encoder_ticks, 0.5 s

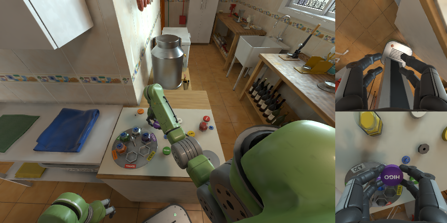R joints -1 3 65 42 123 144 -93, 558 -189 127, 0 0 -100, -80 -60 0, 30, tips 19 -21 146, 18 25 146, -18 26 146, -18 -23 146. L joints -3 -65 60 119 118 150 -127, 244 188 98, 0 0 -100, 36 -93 0, 40, tips 18 28 147, 18 -28 146, -18 -28 146, -18 28 147. Torso joints 785. Base. Camera 103 -35 761, 61 -30 -74, -45 -89 0
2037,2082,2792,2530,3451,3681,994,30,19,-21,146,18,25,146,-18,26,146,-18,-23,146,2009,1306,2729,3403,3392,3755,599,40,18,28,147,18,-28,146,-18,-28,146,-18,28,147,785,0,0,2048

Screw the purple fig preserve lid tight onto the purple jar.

1970,2074,2797,2535,3443,3690,1011,15,18,-1,138,20,-6,133,-16,-5,134,-16,7,134,2011,1306,2728,3404,3393,3754,597,40,18,28,147,18,-28,147,-18,-28,147,-18,28,147,785,0,0,2048
